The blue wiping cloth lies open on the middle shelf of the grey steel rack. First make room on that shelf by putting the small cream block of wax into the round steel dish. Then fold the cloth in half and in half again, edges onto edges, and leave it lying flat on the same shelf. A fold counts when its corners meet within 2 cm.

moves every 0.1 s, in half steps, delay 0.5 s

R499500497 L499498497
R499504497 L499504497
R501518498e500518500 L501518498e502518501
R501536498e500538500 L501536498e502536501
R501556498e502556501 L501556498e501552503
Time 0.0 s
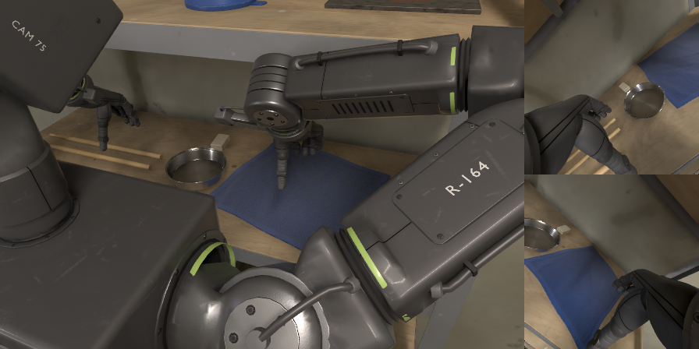C537 R507591378500600500537500593080t513490603i518589604m503590605r489590602l476588586e562533316 L423593414500600500463500407081t513510603i518411604m503411605r489410602l476412586e343537368

R501566498e502564505 L501566498e501560503
R499566497e502564505 L500568496e501560503
R499562497e501562503 L500562496e501560503
R500552496e499556497 L499552497e501556498
R500538496e498546495 L499536497e502546496
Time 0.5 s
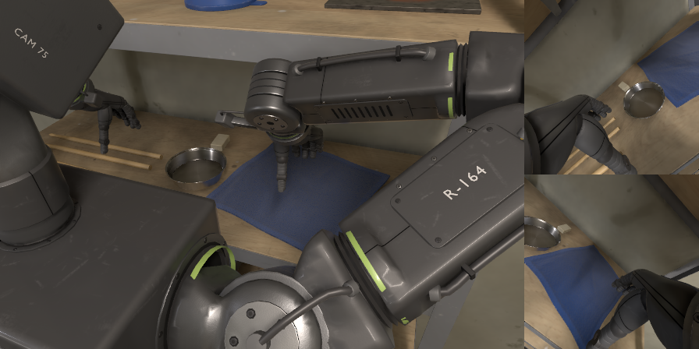C537 R507595378500600500537500593080t513490603i518589604m503590605r489590602l476588586e562538316 L423596414500600500463500407081t513510603i518411604m503411605r489410602l476412586e343541369

Le501530498
R501508498
hold
hold
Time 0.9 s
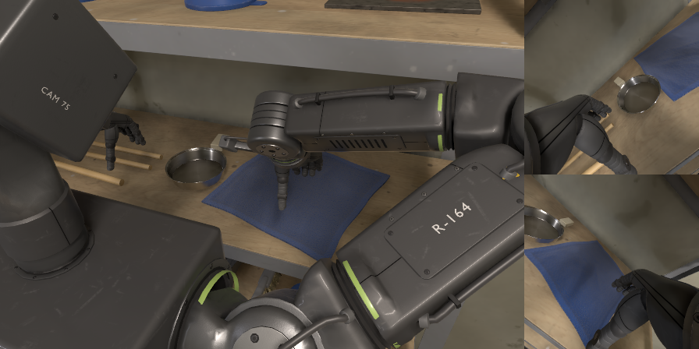C537 R507605378500600500537500593080t513490603i518589604m503590605r489590602l476588586e563547317 L423607414500600500463500407081t513510603i518411604m503411605r489410602l476412586e343551369

hold
L497498501500498500500
L490496507501496498500
L478494514501490494500e485516489
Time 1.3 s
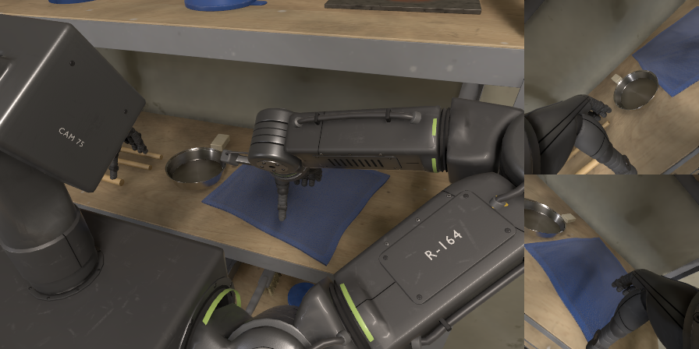C537 R507609378500600500537500593080t513490603i518589604m503590605r489590602l476588586e562551316 L423610414500600500463500407081t513510603i518411604m503411605r489410602l476412586e343554368

L465492524502484490500e475528482
L452490534502478486500e467538475
L443492540501472483500e462556477
L439496545499470478500e460568476
L439504549496468474500e463582484
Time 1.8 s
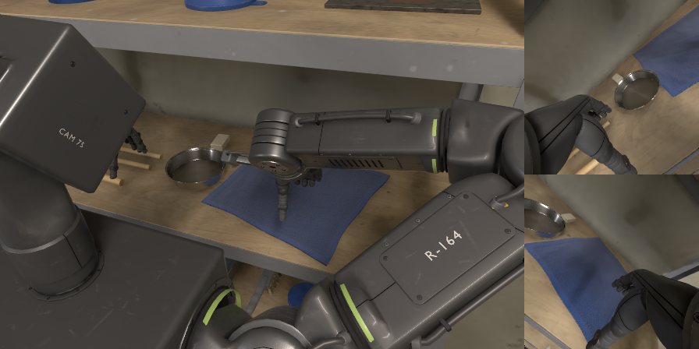C537 R508609378500600500537500593080t513490603i518589604m503590605r489590602l476588586e562551316 L422610415501600500465500406081t513510603i518411604m503411605r489410602l476412586e342555368

L447514551492472473500e468592493
L460526550491476472500e479608508
L483536549488482473500e491612526
L510544546487488475500e508614545
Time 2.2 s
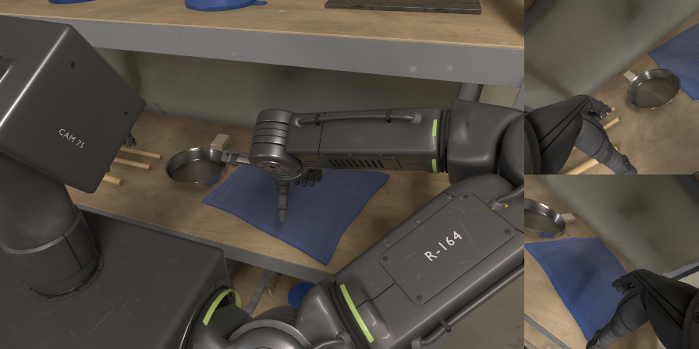C537 R507609378500600500537500593080t513490603i518589604m503590605r489590602l476588586e562551316 L414609421510599501478503403081t513510603i518411604m503411605r489410602l476412586e336563364

Re499500502 L539546546486496478500e526606564
L568544543488504484500e541592580
L591536540491512491500e563568596
L612526534493518501500e575542603
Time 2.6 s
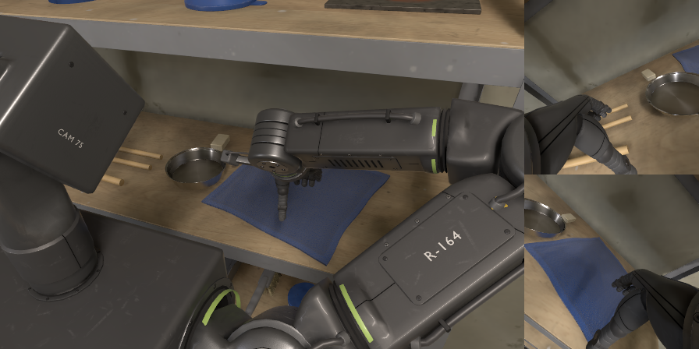C537 R507609378500600500537500593080t513490603i518589604m503590605r489590602l476588586e562551316 L408612429526597499492501400081t513510603i518411604m503411605r489410602l476412586e332579364

L619514528498522510500e586514606
L618502524503522517500e590490599
L610492523507522523500e589470590
L598482521512520527500e589448581
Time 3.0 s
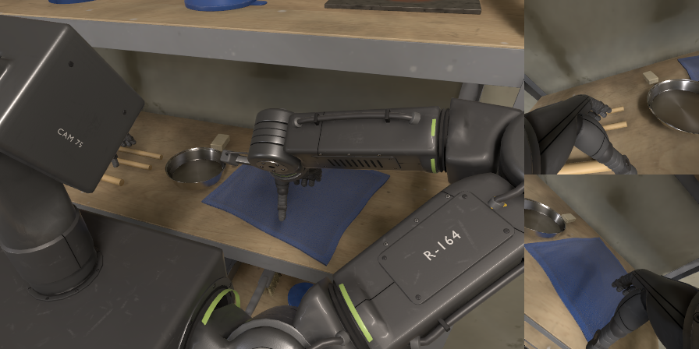C537 R507609378500600500537500593080t513490603i518589604m503590605r489590602l476588586e562551316 L416619436536593491492494401081t513510603i518411604m503411605r489410602l476412586e337594374

Re500502500 L581478519515518531500e583438565
L564472518519514532500e578430552
L549470517519510530500e568432539
L534472517518506528500e556438527
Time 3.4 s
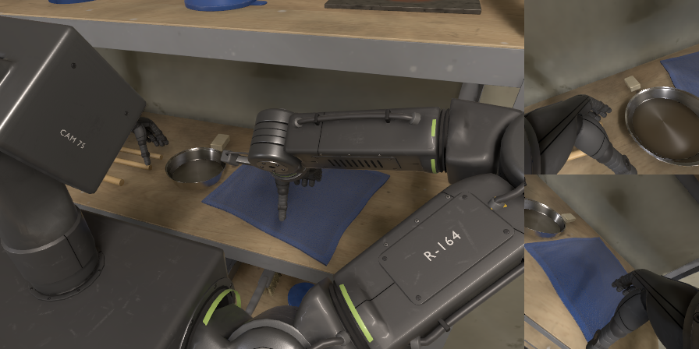C537 R507609378500600500537500593080t513490603i518589604m503590605r489590602l476588586e562550316 L434621441528595486480492402081t513510603i518411604m503411605r489410602l476412586e350595390

L522474514514504522500e542452519
L513480510511502516500e530464511
L507488505507502510500
hold
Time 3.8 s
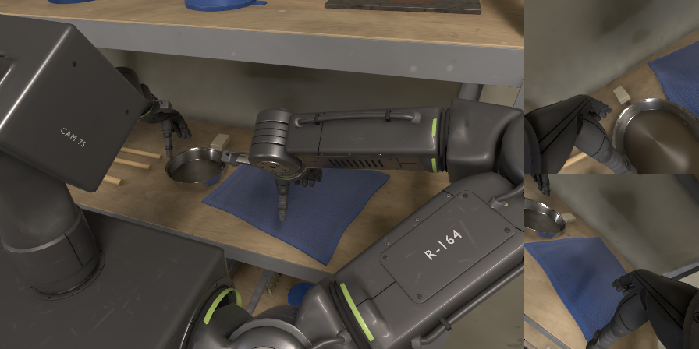C537 R508609378500600500537500593080t513490603i518589604m503590605r489590602l476588586e562551316 L445618444511599493473496404081t513510603i518411604m503411605r489410602l476412586e362585399

hold
hold
hold
hold
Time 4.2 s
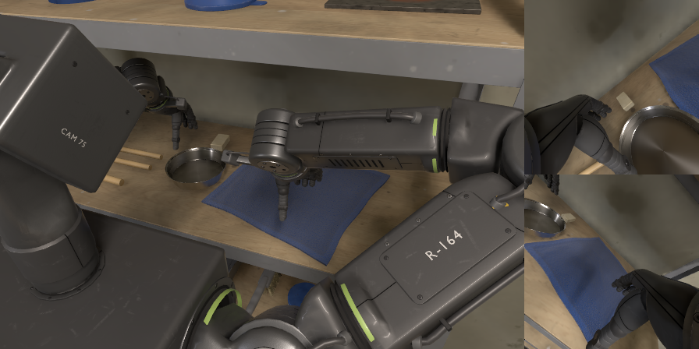C537 R508609378500600500537500593080t513490603i518589604m503590605r489590602l476588586e562551316 L447614447501600499472499404081t513510603i518411604m503411605r489410602l476412586e368578401

L499498497
L500496496
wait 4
R499498497
hold
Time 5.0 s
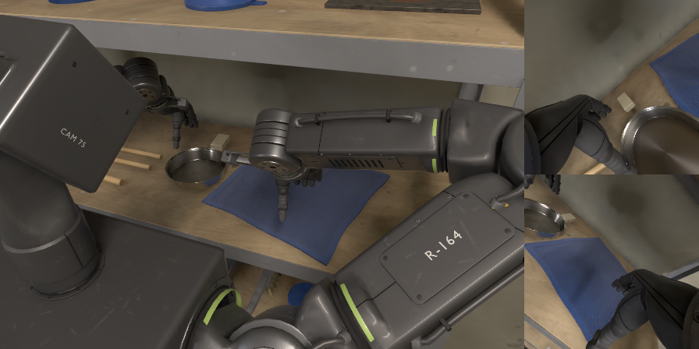C537 R508609378500600500537500593080t513490603i518589604m503590605r489590602l476588586e562551316 L447614447500600500471500404081t513510603i518411604m503411605r489410602l476412586e368578401

Re501508498 Le502504501
Re500512496 L499498497e504508502
Re499516493 Le504512500
R501496498e497518492 Le504516500
Re498522490 Le506518501
Re498526490 Le506522501
Re496530489 Le507524499
Re495532487 Le507522499
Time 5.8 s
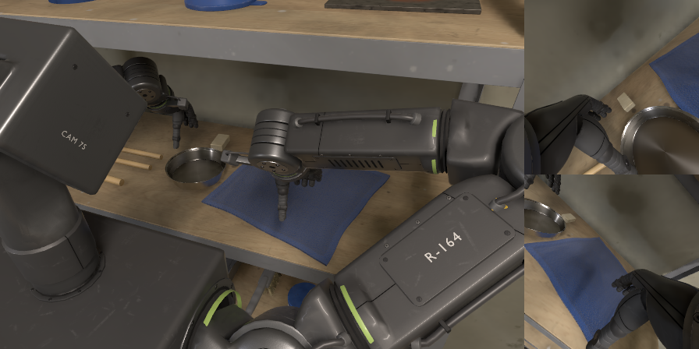C537 R507609378500600500537500593080t513490603i518589604m503590605r489590602l476588586e562552315 L447614447500600500471500404081t513510603i518411604m503411605r489410602l476412586e368579401

Re495536487 Le508518497
Re492538488 L499496497e510514493
Re492540488 Le509512491
Re490540487 Le509512491
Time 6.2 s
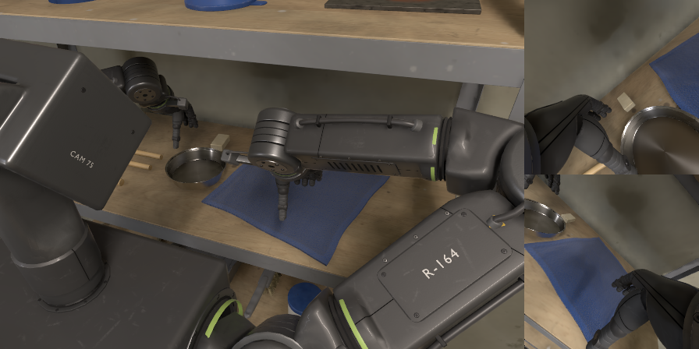C537 R508609378500600500537500593080t513490603i518589604m503590605r489590602l476588586e562554314 L447614447500600500471500404081t513510603i518411604m503411605r489410602l476412586e368581401

Re489536486 Le509512489
Re486532483 Le510510487
Re483528479 Le510512487
Re479526478 Le511512485
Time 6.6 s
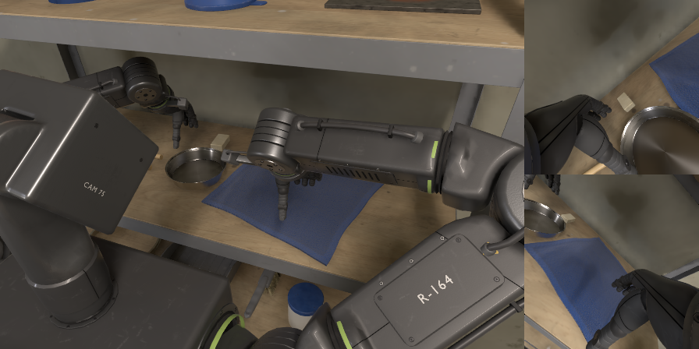C537 R508609378500600500537500593080t513490603i518589604m503590605r489590602l476588586e561561311 L447614447500600500471500404081t513510603i518411604m503411605r489410602l476412586e369584400

Re479526478 Le513514486
Re477526479 Le514514484
Re477528479 Le514514484
Re477528479 Le514516482
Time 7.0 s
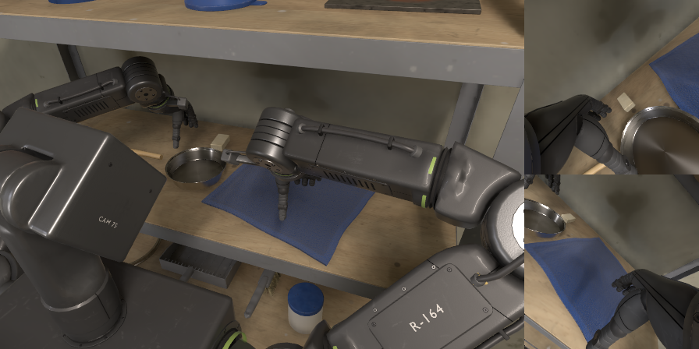C537 R508608378500600500537500593080t513490603i518589604m503590605r489590602l476588586e559566309 L447614447500600500471500404081t513510603i518411604m503411605r489410602l476412586e371586398

R499500497e474528480 Le516516483
Re474530480 Le516518483
Re473532482 L501500498e518520484
Re474532484 Le518522484
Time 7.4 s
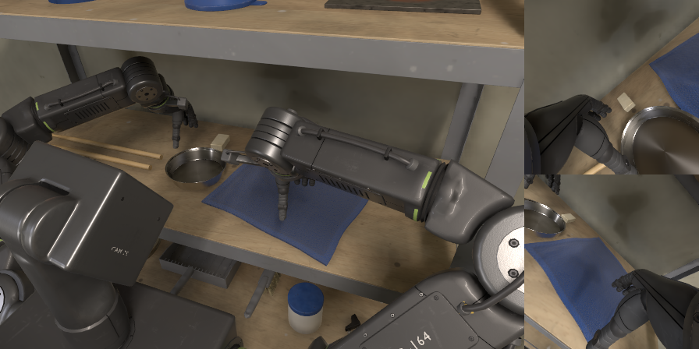C537 R508608378500600500537500593080t513490603i518589604m503590605r489590602l476588586e555570305 L447614447500600500471500404081t513510603i518411604m503411605r489410602l476412586e372588396

Re476528485 Le518518484
Re479524488 Le515516487
Re483518490 Le512512488
L499500497
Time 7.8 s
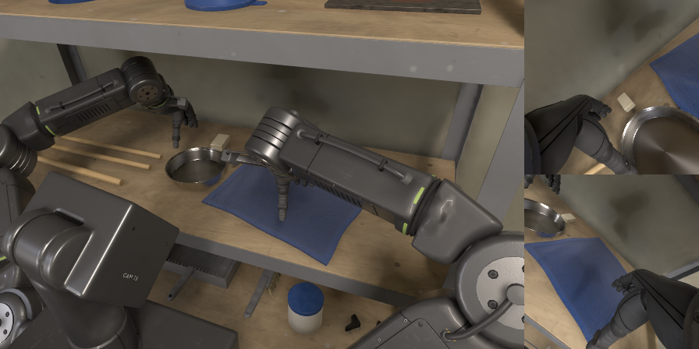C537 R507609378500600500537500593080t513490603i518589604m503590605r489590602l476588586e551575302 L447614447500600500471500404081t513510603i518411604m503411605r489410602l476412586e374591393

Re490510493 Le508508492
R499502497
hold
hold
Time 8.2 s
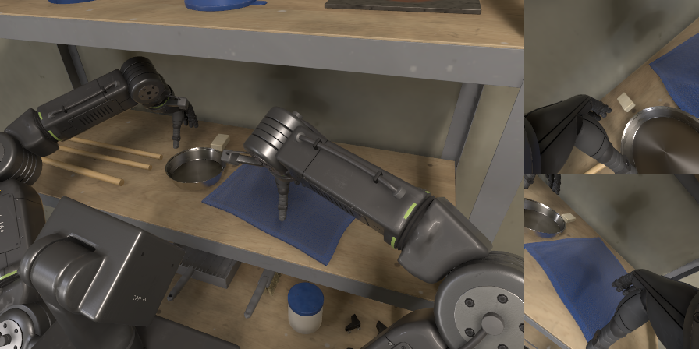C537 R507609378500600500537500593080t513490603i518589604m503590605r489590602l476588586e548579299 L447614447500600500471500404081t513510603i518411604m503411605r489410602l476412586e377594390

hold
R505506498500504500500t500501501i500499501m500498500r500498500l500499501 L511504516t500499501i500501501m500502500r500502500l500501501e519496502
R511516500500508500500t500507501i500493501m500493500r500493500l500495503 L525510537i500501500m500501500r500505500l500503502e541490505
R521526503500512500500t500511501i500488501m500488500r500488500l500491504 L543516565t500486503i500508502m500506500e572486510
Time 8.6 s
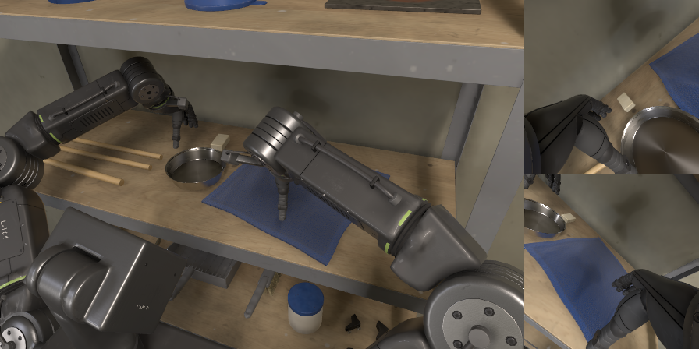C537 R507609378500600500537500593080t513490603i518589604m503590605r489590602l476588586e547580298 L447614447500600500471500404081t513510603i518411604m503411605r489410602l476412586e378594389

R529536504500516500500t500514501i500490500m500488500r500488500l501491504 L558522587502498501500t500497501i500501500m500502500r500501500l500501500e597496523
R533540504500518500500t500512500m500488500r500488500l501492503 L565524601t500492502i500499500m500501500r500501500l500501500e616512534
R533544504500520500500t500512500i500493499m500488500r500488500l500491502 L568528604t500504499m500501500e625530540
R533544504500520500500t500512500i500490500m500488500r500488500l500487501 L559538594t500503499i500497499m500501500
